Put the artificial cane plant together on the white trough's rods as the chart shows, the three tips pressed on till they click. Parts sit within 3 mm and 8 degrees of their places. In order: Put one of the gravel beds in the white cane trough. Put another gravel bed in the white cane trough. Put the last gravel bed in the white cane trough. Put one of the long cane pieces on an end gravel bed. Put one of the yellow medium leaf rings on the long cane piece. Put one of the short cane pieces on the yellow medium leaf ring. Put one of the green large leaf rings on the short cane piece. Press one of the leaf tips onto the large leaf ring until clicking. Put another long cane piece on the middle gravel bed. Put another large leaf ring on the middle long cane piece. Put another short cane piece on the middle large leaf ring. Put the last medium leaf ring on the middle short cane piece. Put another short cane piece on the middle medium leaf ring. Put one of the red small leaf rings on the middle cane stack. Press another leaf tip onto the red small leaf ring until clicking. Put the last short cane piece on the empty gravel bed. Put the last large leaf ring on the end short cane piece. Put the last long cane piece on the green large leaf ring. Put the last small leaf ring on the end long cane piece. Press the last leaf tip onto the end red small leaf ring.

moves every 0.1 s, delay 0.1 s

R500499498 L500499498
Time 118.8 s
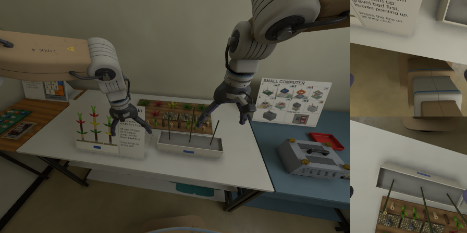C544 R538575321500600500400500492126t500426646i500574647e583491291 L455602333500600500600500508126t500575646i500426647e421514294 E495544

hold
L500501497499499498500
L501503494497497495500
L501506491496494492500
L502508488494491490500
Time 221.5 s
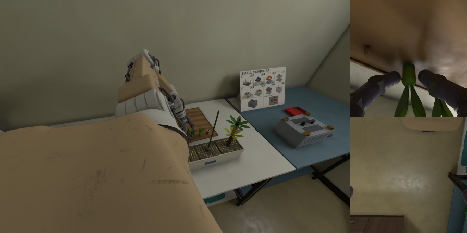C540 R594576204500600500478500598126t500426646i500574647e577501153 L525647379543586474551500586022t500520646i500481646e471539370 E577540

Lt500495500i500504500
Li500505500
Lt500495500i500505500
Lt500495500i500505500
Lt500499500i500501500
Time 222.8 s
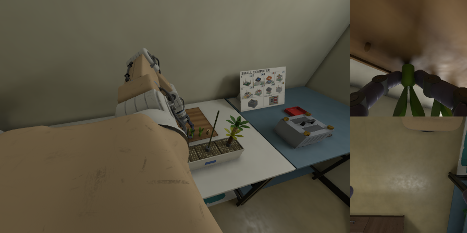C540 R594576204500600500478500598126t500426646i500574647e577501153 L525645379543587474551500586010t500514646i500487646e470537369 E577540

L499481499t500489496
L499479499
L500481498
L500484499
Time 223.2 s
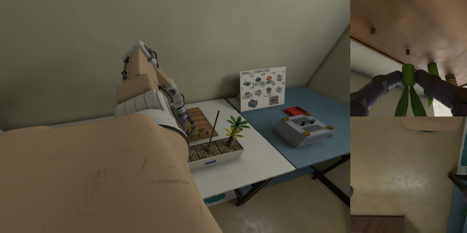C540 R594576204500600500478500598126t500426646i500574647e577501153 L525637379543587475551500586010t500514646i500487646e468532368 E577540

hold
L499496499
hold
hold
L499488498
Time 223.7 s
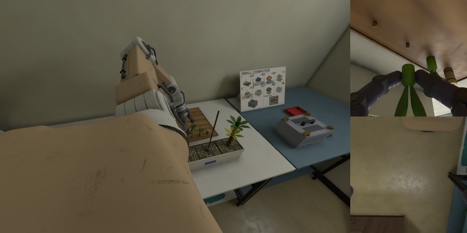C540 R594576204500600500478500598126t500426646i500574647e577501153 L525636379543586474551500586010t500514646i500487646e468530368 E577540

L499475498
L497462497
L494455495
L491449492500499500500t500488494i500516493
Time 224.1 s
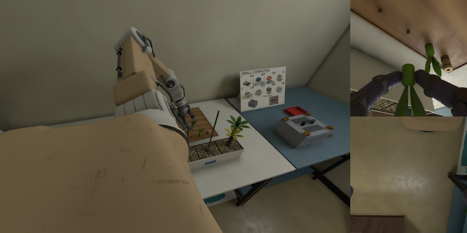C540 R594576204500600500478500598126t500426646i500574647e577501153 L524622378543587475551500586010t500514646i500487646e464520365 E577540

L490446489t500485493i500520491
L491445486499499500500t500483492i500523489
L496446485499499500500t500482491i500526487
L509450483499498500500t500480489i500529484
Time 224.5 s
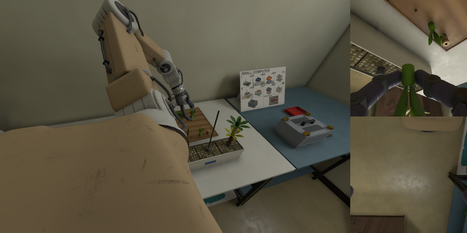C540 R594576204500600500478500598126t500426646i500574647e578501154 L522598373544587477548499588009t500513645i500487646e458504355 E577540

L524456481499498500500t500478488i500532482
L537468481499498500500
L546476481t500481491i500529485
L550481482500499499500t500487495i500521491
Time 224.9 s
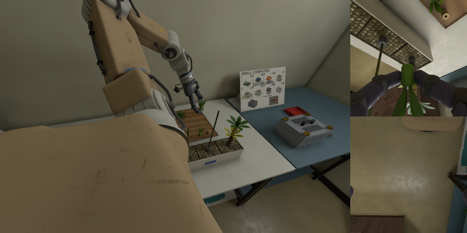C540 R594576204500600500478500598126t500426646i500574647e578501154 L536587366544587477546500589009t500512645i500487646e460498353 E577540

L549483482500498499500t500490496i500517493
L549482480t500491496i500515494
L546481478t500489495i500517493
L542485476500499499500t500490496i500515494
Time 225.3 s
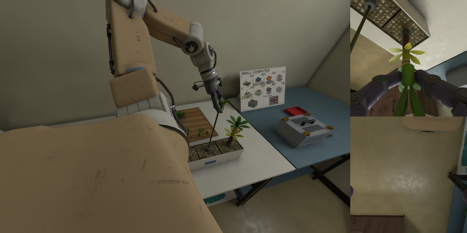C540 R594576204500600500478500598126t500426646i500574647e577501154 L556580358544587478545500590010t500513646i500487646e472498356 E577540

L535491477500498499500t500487495i500518492
L526498481t500485493i500522490
L517502486t500483492i500525488
L508502492t500481490i500528485
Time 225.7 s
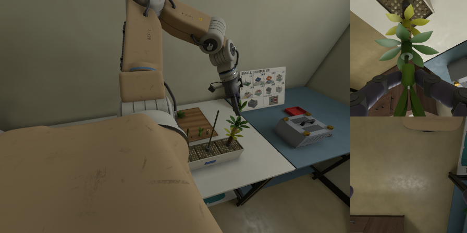C540 R594576204500600500478500598126t500426646i500574647e577501154 L568579350545587479543500590009t500513645i500487646e482497357 E577540

Lt500486494i500520491
Lt500490496i500515494
hold
hold
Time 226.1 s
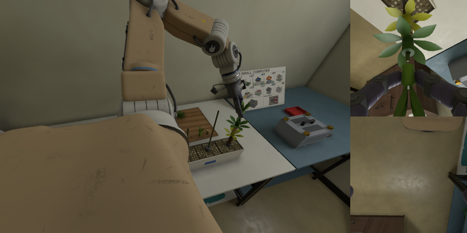C540 R594576204500600500478500598126t500426646i500574647e577501154 L568580350545587479543500590010t500513646i500487646e482497357 E577540

L499499499
L498500499
L498502499
L498504499
L499506499
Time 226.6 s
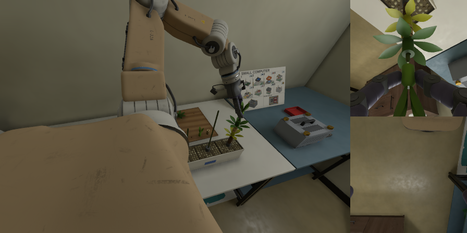C540 R594576204500600500478500598126t500426646i500574647e577501154 L568581350545587479543500590010t500513646i500487646e482498358 E577540

L499507498
L499507498
L499507499
L498508499t500489495i500517493
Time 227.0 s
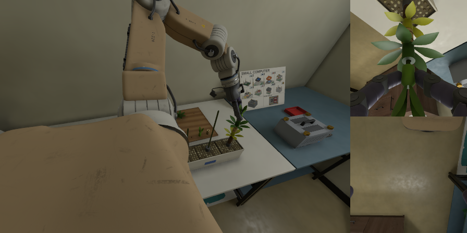C540 R594576204500600500478500598126t500426646i500574647e577501154 L568584350545587479543500590010t500513646i500487646e483500359 E577540

L498509499t500486494i500520491
L498508499t500484493i500523489
Lt500483492i500526487
Lt500480490i500529485
